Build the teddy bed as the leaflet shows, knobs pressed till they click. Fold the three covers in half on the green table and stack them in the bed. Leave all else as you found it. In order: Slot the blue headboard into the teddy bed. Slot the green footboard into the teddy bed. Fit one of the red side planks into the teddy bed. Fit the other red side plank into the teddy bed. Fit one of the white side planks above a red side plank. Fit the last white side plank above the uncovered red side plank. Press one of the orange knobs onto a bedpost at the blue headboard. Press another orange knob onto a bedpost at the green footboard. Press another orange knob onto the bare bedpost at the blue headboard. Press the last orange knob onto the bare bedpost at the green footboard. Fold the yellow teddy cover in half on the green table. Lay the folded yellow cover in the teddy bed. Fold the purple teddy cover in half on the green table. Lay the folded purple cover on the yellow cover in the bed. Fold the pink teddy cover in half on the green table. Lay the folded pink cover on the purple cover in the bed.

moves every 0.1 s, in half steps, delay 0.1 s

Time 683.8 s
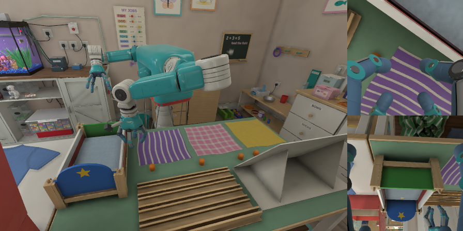C530 R399580462516583447585461465126t500427623i572500623m500572623r428500623e371558558 L463604375502600500400502494046t500530623i529500623m500470623r470500623e530531364

L533506494499470502500
L532506493499470502500
L529506494500470503500
L526506494500468503500
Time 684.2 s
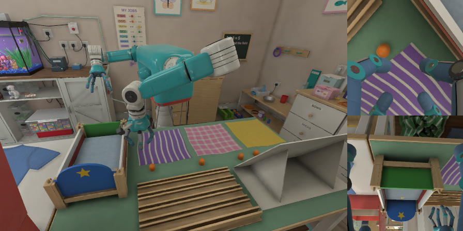C530 R399580462516583447585461465126t500427623i572500623m500572623r428500623e371558558 L470604373501600500404501472046t500530623i529500623m500470623r470500623e535521369

L523508495500468500500
L519512494500470500500
L520518492500470500500
L520524492500470500500
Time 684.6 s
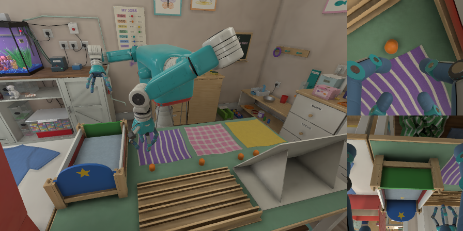C530 R399580462516583447585461465126t500427623i572500623m500572623r428500623e371558558 L475606372500600500414500450046t500530623i529500623m500470623r470500623e536516373

L519530494500470500500
L519536494500470500500
L516540494500470500500
L513544495500470500500
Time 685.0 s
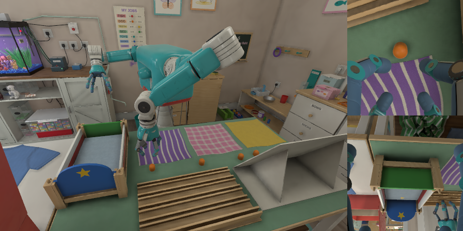C530 R399580462516583447585461465126t500427623i572500623m500572623r428500623e371558558 L479613370500600500428500431046t500530623i529500623m500470623r470500623e536516373

L511548495500470500500
L508550499500472500500
L504550501500476500500
L503552500500484500500
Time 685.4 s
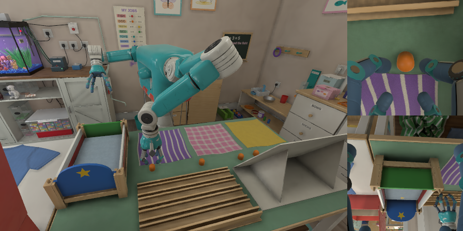C530 R399580462516583447585461465126t500427623i572500623m500572623r428500623e371558558 L481623370500600500444500417046t500530623i529500623m500470623r470500623e535522369

L500552500
L502544501
L502532501
L502518501
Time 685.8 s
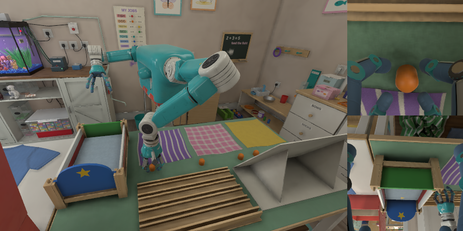C530 R399580462516583447585461465126t500427623i572500623m500572623r428500623e371558558 L481633370500600500448500414046t500530623i529500623m500470623r470500623e534531366

hold
L500502500
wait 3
Lt500496500i494500500m500504500r505500500
hold
Lt500496501r505500500
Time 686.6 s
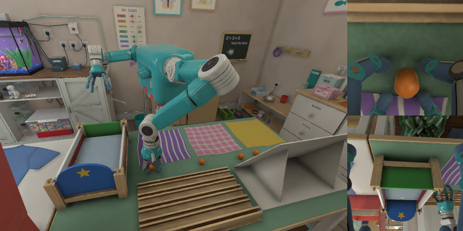C530 R399580462516583447585461465126t500427623i572500623m500572623r428500623e371558558 L481635369500600500448500414045t500529623i529500623m500471623r471500623e534533365

Lt500496501i494500500m500504501r505500500
Lt500495500i494500500m500504500r505500500
Lt500494500i494500500m500505500r505500500
Lt500494500i494500500m500505500r506500500
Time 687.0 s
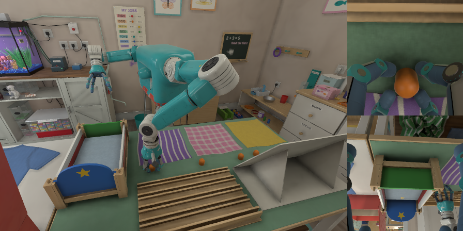C530 R399580462516583447585461465126t500427623i572500623m500572623r428500623e371558558 L481635369500600500448500414035t500523624i522500624m500475623r477500623e534533365

Lt500495500i494500500m500505500r505500500
Lt500494500i494500500m500505500r506500500
Lt500498499i499500499m500505500r501500499
Lt500498499i496500498m500502499r503500498
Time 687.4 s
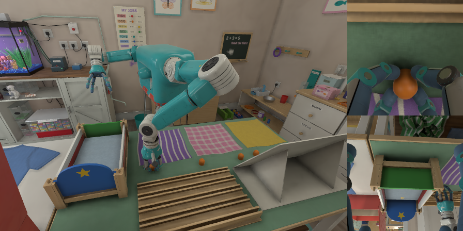C530 R399580462516583447585461465126t500427623i572500623m500572623r428500623e371558558 L481635369500600500448500414024t500517624i517500624m500480623r481500624e534533365

Lt500484491i475500485m500522487r524500486
Lt500471479i460500466m500538468r540500467
Lt500464469i454500449m500544453r546500451
Lm500543455r545500452
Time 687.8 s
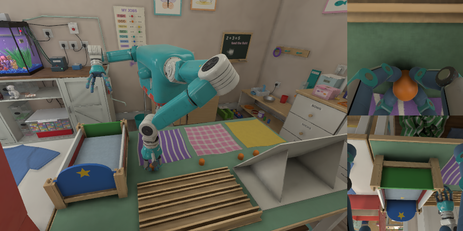C530 R399580462516583447585461465126t500427623i572500623m500572623r428500623e371558558 L481635369500600500448500414019t500515622i514500623m500483622r483500622e534533365

Lt500466470i456500450m500543456r545500453
Li456500451
Lt500467471r544500454
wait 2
L502488501
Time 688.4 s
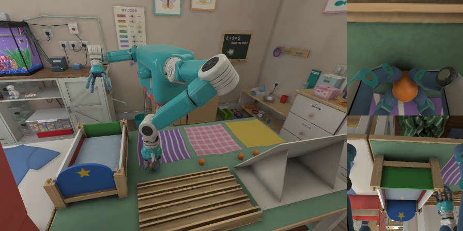C530 R399580462516583447585461465126t500427623i572500623m500572623r428500623e371558558 L481635369500600500448500414017t500514622i514500622m500484621r484500622e534533365

L502472501
L500456500
L500444500500502500500
L500434500500510500500
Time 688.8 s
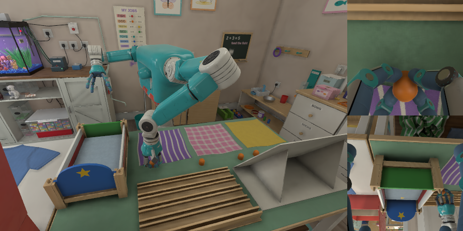C530 R399580462516583447585461465126t500427623i572500623m500572623r428500623e371558558 L481629369500600500448500414017t500514622i514500622m500484621r484500622e535527367

L497428500500520500500
L492426501500528500500
L487430501500532500500
L483434500500532500500
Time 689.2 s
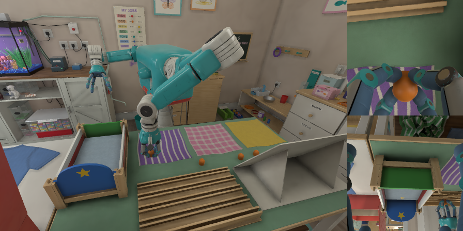C530 R399580462516583447585461465126t500427623i572500623m500572623r428500623e371558558 L480613369500600500437500422017t500514622i514500622m500484621r484500622e536515373

L480442498500530500500e511488512
L475452497500532500500
L475462497500532500500
L469470495500532500500
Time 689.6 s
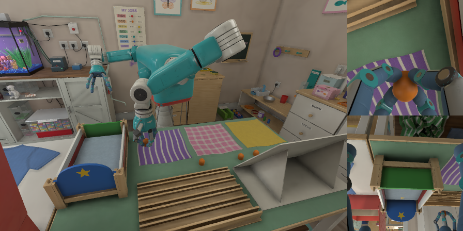C530 R399580462516583447585461465126t500427623i572500623m500572623r428500623e371558558 L475600369500600500420500440017t500514622i514500622m500484621r484500622e538512376

L460474491500532500500
L450478487500532500500
L443480484500532500500
L436482479500532500500
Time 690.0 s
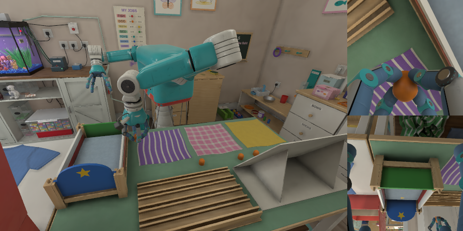C530 R399580462516583446585461465126t500427623i572500623m500572623r428500623e371558558 L466593367500600500408500461017t500514622i514500622m500484621r484500622e535518371

L431484476499530502500
L426486473499532502500
L428488471500532500500
L428490471500532500500
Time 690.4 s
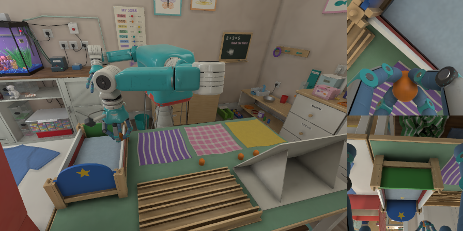C530 R399580462516583446585461465126t500427623i572500623m500572623r428500623e371558558 L451589362500600500401500484017t500514622i514500622m500484621r484500622e524536361

L429494469497532500500
L431498466497532500500
L432500462499532502500
L431502452500530500500
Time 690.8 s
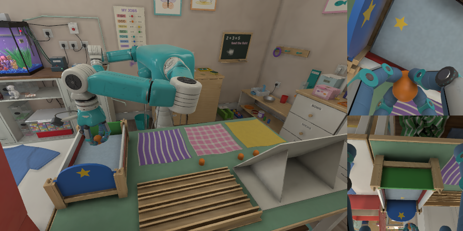C530 R399580462516583446585461465126t500427623i572500623m500572623r428500623e371558558 L435587355500600500400500509017t500514622i514500622m500484621r484500622e506547358

L427504441500530500500
L426508435499532502500
L431512432497532500500
L440514433497532500500
